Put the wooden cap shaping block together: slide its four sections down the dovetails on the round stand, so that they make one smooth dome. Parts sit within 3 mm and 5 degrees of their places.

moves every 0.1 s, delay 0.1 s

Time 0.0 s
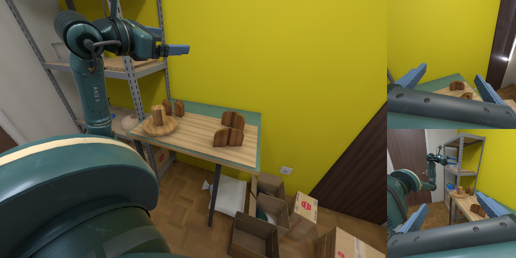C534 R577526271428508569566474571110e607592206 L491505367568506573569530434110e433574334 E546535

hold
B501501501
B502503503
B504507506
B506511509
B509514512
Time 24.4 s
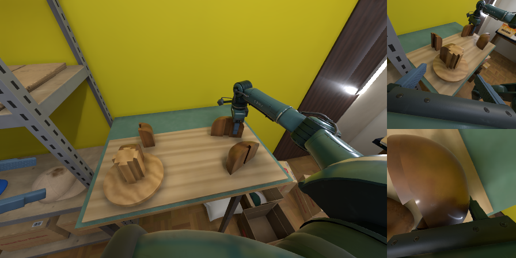C539 R557619389503600499511500599062e587567321 L414574294556550566576500435110e377540184 E478540

R499486500
R499479500500500500500
R500479500
R500486500
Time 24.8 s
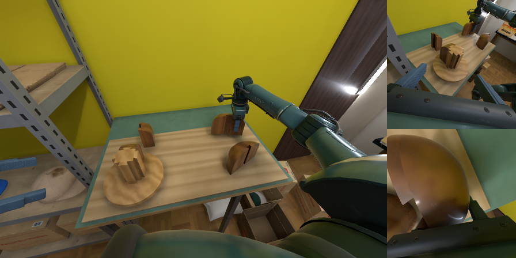C539 R557613389503600499511501599062e588564322 L414574294556550566576500435110e377540184 E478540

R500494500
hold
R500498500500500501500
R499498499
R493494495500501501500
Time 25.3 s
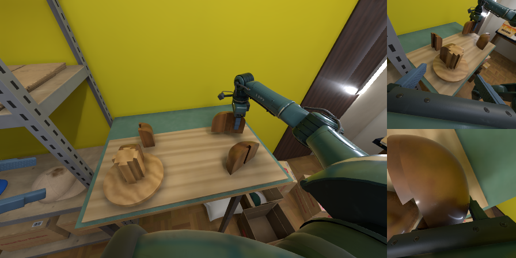C539 R557612389503600499511501599062e588564322 L414574294556550566576500435110e377540184 E478540

R486490489500504501500
R477485481500508501500
R471483475500512500500e500506498
R466481472500515500500e498503500
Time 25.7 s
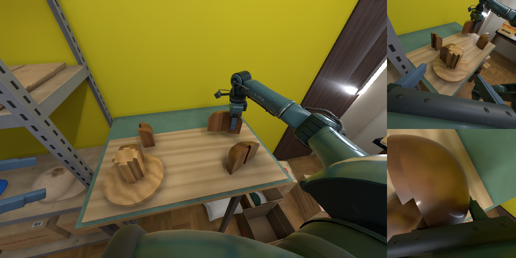C539 R549607382503600499522500598062e589565321 L414574294556550566576500435110e377540184 E478540

R463480470500516501500e500493503
R464481470499516501500e501484505
R464482470499517501500e498484506
R463482470500517501500e493484508
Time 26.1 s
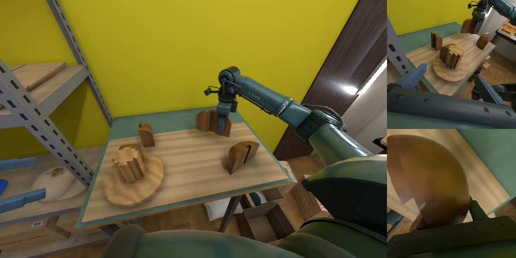C539 R534600370503600499544500590062e588561323 L414573294556550566576500435110e377540184 E478540

R462482469500516501500e493482508
R462482469500516501500e489482509
R463483469500517501500e484483510
R463484470500517501500e482482510
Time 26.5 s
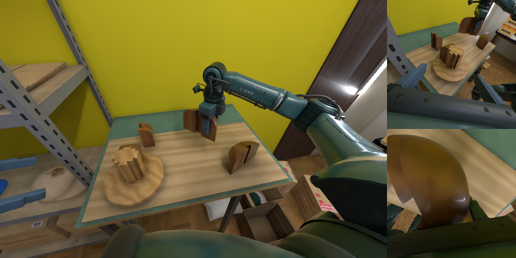C539 R519593357502600499564500577061e584554326 L414573294556550566576500435110e377540184 E478540

R463484470500516501500e480480510
R463484470500516500500e476480510
R463485469500517500500e473484509
R463486469500517501500e472483508
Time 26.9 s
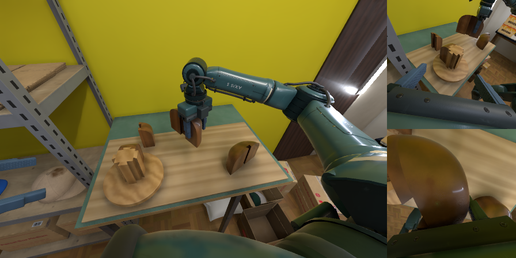C539 R503587345502600498580499560061e574546330 L414573294556550566576500435110e377540184 E478540

R463486469500517501500e470485506 Le500500500
R464486470500516500500e468490505
R462486469500516501500e465485504 Le500495500
R463489470501516500500e466482502
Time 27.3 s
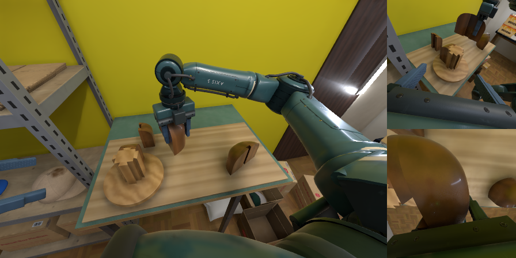C539 R488583332502600498592499539061e561541332 L414574294556550566576500435110e377540184 E478540

R463489470501516500500e463483500 Le500503500
R463490470500516500500
R465493471500515501500
R472495477501510501500
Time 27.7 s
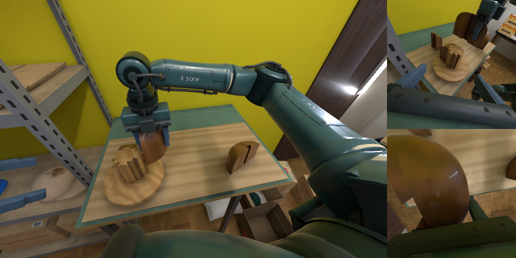C539 R473578320502600498598499518061e545536332 L414573294556550566576500435110e377540184 E478540

R480499483501505501500
R489500491
hold
hold
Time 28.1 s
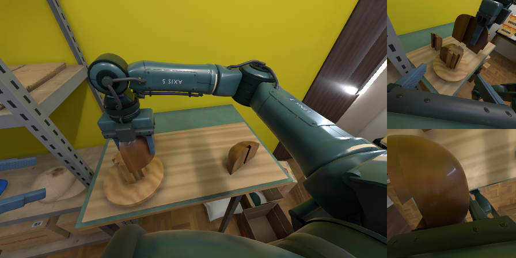C539 R467579315501600498599500513061e539535331 L414573294556550566576500435110e377540184 E478540

hold
hold
R498502501501501500500
R497505502
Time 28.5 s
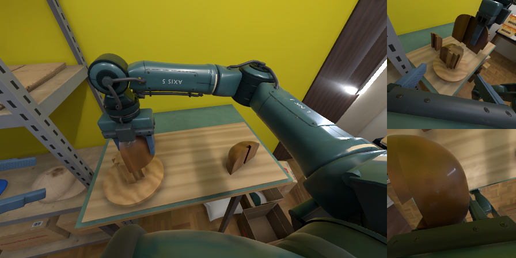C539 R467579315501600498599500513061e539535331 L414573294556550566576500435110e377540184 E478540

R496507503501501500500
R496506503501501500500
R497504502
hold
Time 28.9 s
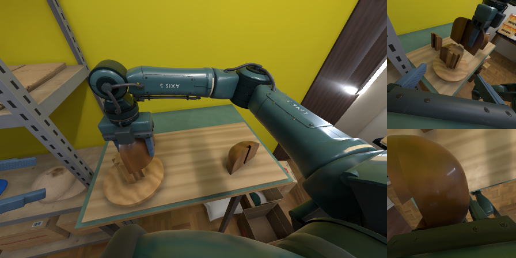C539 R465582316501600499599499512061e538537330 L414574294556550566576500435110e377540184 E478540

hold
hold
R500502499
R500507500
R500510500
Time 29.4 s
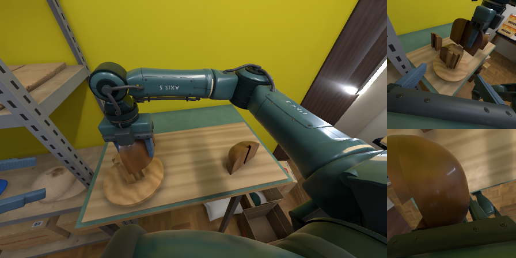C539 R465584316501600499599499512061e538538330 L414573294556550566576500435110e377540184 E478540

R500508500
R500504500
hold
hold
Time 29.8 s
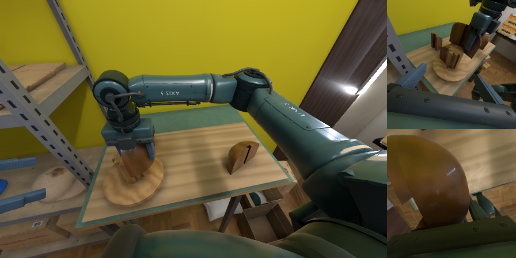C539 R465586316501600499599499512061e538539331 L414573294556550566576500435110e377540184 E478540

hold
R500509500
R500521500
R500529500
R500529500
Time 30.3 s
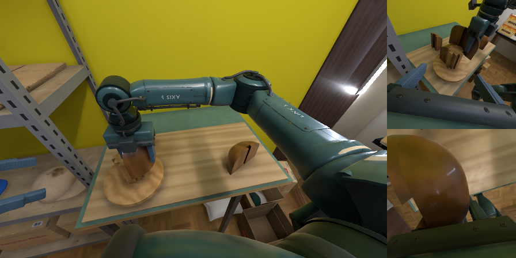C539 R465592316501600499599499512061e538543331 L414573294556550566576500435110e377540184 E478540

R500529500
R500529500
R501531500
R500532500
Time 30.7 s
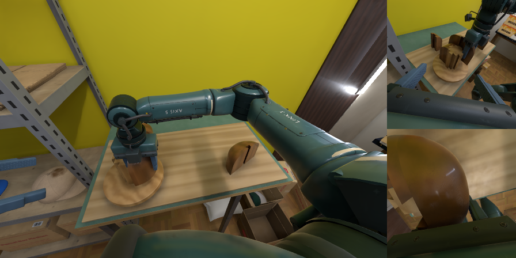C539 R465604317499600499599501512061e538549331 L414573294556550566576500435110e377540185 E478540

R500518500
R500513500
R499505500500501500500
hold
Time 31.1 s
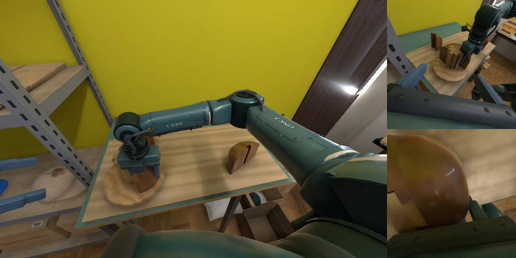C539 R466612316501600499599499512061e539552330 L414573294556550566576500435110e377540184 E478540

hold
R500501500500500500510
R500500500500500500505
R500497499
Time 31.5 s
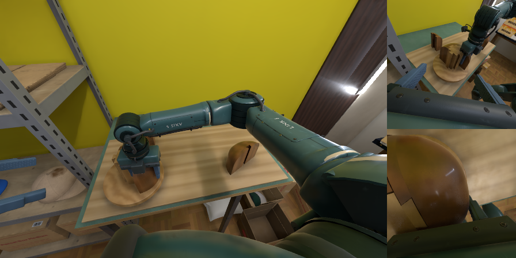C539 R466612316501600499599499511065e539552330 L414573294556550566576500435110e377540184 E478540

R499492498
R499479495
R500466492500500500508
R500456491
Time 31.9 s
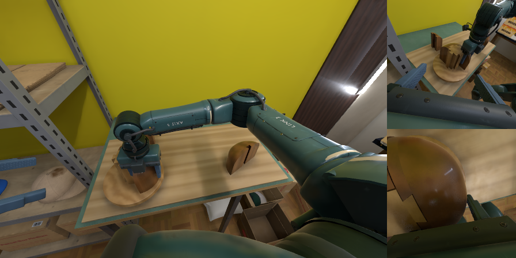C539 R466607315501600499599499511065e539548330 L414573294556550566576500435110e377540184 E478540

R504453493500501500510
R519458501500507501500
R541475512500515500503
R556490520500521500500
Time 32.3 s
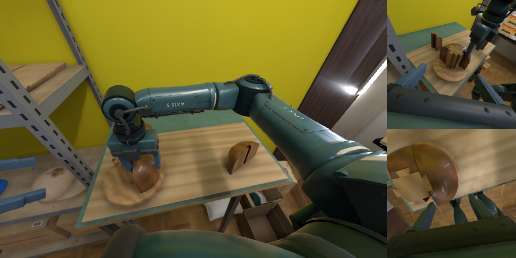C539 R472590315500600499600500504079e548541333 L414574294556550566576500435110e378540185 E478540

R560499521500523500500
R559505520499524499500
R559507520499525499504
R559509521500525499500
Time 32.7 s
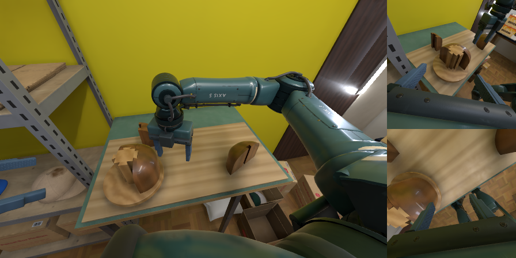C539 R496590323500600499596500471082e574542331 L414573294556550566576500435110e377540184 E478540

R560509522500526499500
R559509521500525500500e558498474
R558509521500525500500e555498470
R557508520500524499500
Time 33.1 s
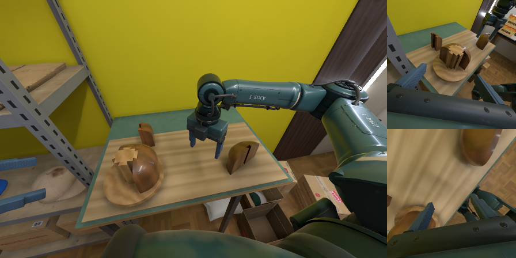C539 R521593332499600499579500439083e598543320 L414573294556550566576500435110e377540184 E478540

R555507519500523499500
R547506517500517499500
R535504513500510500500
R519502507
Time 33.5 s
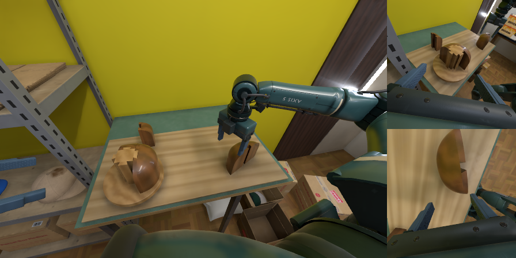C539 R542596339499600499558500419083e612543309 L414573294556550566576500435110e377540184 E478540

hold
hold
R499500500
R500502500
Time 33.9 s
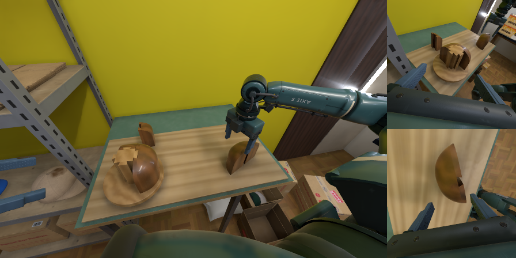C539 R545597340499600499557500418083e613543308 L414573294556550566576500435110e377540184 E478540

R501510499500499500500
R501520498499498500500
R501528498499498500500
R500533498
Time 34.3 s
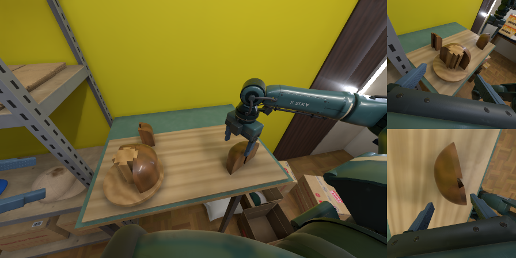C539 R545602340499600499558499419083e613545307 L414573294556550566576500435110e377540184 E478540

R500534499500499501500
R500531499
R500525500
R500519500
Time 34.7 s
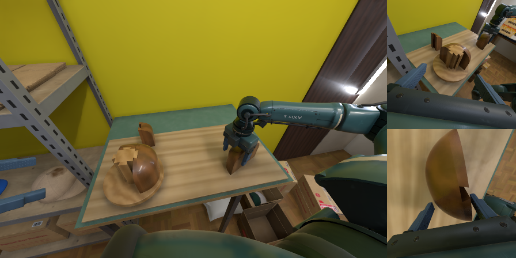C539 R545615339498600498559499420083e612548308 L414573294556550566576500435110e377540184 E478540

R500510500
hold
hold
R500500500500500500460
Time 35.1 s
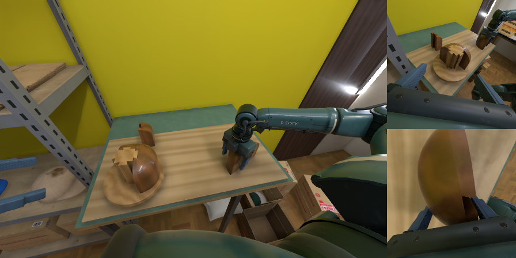C539 R545619339498600498559500420083e612549308 L414573294556550566576500435110e377540184 E478540

R500500500500500500460
R500500500500500500460
R500500500500500500460
R500500500500500500460
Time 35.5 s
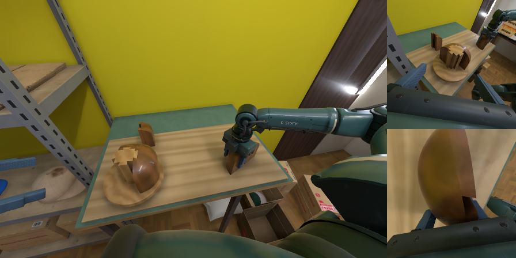C539 R545619339498600498559500420062e612549308 L414573294556550566576500435110e377540184 E478540

R500500500500500500490
R500499500500501500490
R500493500500501500490
R500485500
R500480501
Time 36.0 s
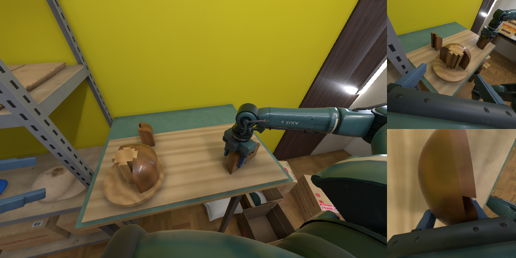C539 R545617339498600498559500419062e613548307 L414573294556550566576500435110e377540184 E478540

R500480500
R500487500
R500494500
hold
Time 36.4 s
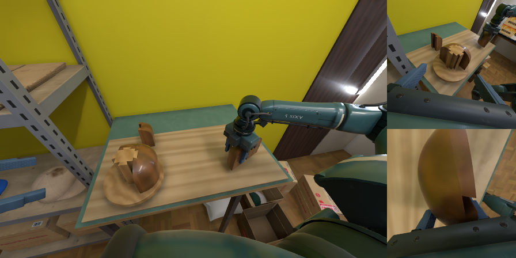C539 R545612339498600498559500419062e613547307 L414573294556550566576500435110e377540184 E478540

hold
R492494498500498499500e495497506
R483487496500496499500e491495511
R472480493501492499500
R465476490501489499500
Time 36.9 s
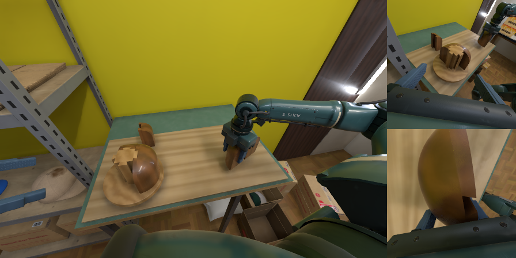C539 R541609338498600498562499421061e609546311 L414573294556550566576500435110e377540184 E478540

R459473488501486500500
R456471488500486500500
R454472488500485500500
R453473488500485500500
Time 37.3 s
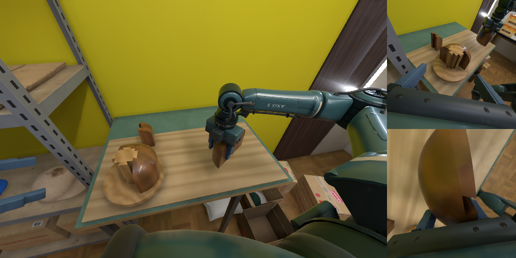C539 R524598333499600498576500435061e596544321 L414573294556550566576500435110e377540184 E478540

R453475487500485500500
R452476487501485500500e453488520 Le500500501
R452479487501485500500e452488517
R451479488501485500500e449488513
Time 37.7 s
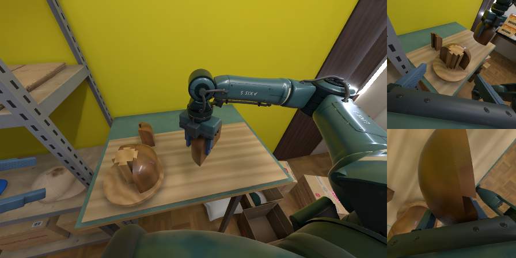C539 R506589329499600498587500450061e581542328 L414573294556550566576500435110e377540184 E478540

R451481487500485500500e448489509
R450483487500485500500
R450485487501486501500
R449486487501486501500
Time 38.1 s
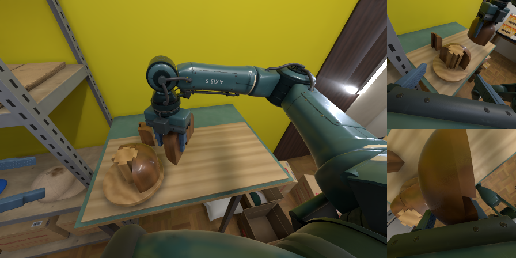C539 R483580323500600497596499473061e554536332 L414573294556550566576500435110e377539184 E478540

R448489486501485501500
R447492486501485501500
R447495486501485501500
R448497487501486501500
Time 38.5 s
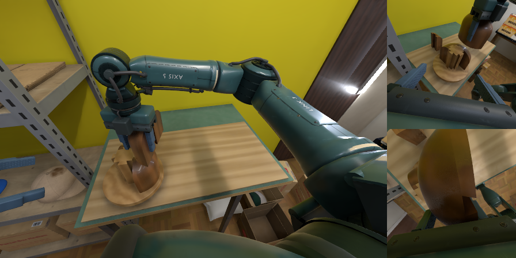C539 R461576317500600497600500494061e532533328 L414573294556550566576500435110e377539184 E478540

R450500487501486501500
R454502489501488501500
R463503491501492501500
R473503494501496500500
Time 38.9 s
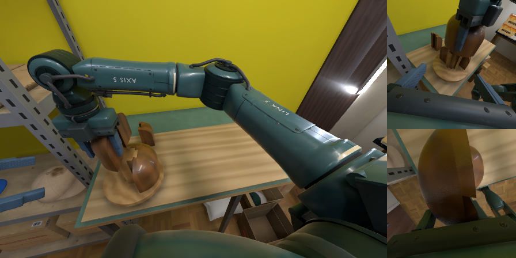C539 R441577312500600497599500513061e514532320 L414573294556550566576500435110e377539184 E478540

R486501498
R496500500
R500499501501500501500
hold
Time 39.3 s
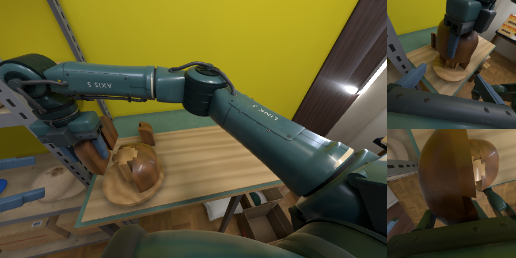C539 R436578310500600498599500515061e510532317 L414573294556550566576500435110e377539184 E478540

R501499501
R500503502
R500507504500500499500
R500509503
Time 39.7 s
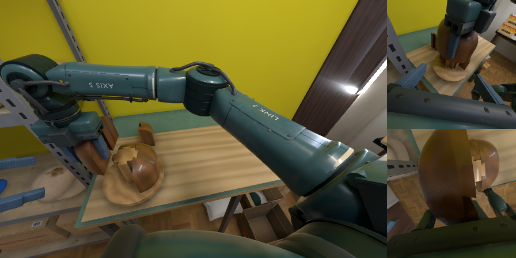C539 R436578311500600498599500515061e511533318 L414573294556550566576500435110e377540184 E478540

R500508502
R500507500
R500508500
R500508500
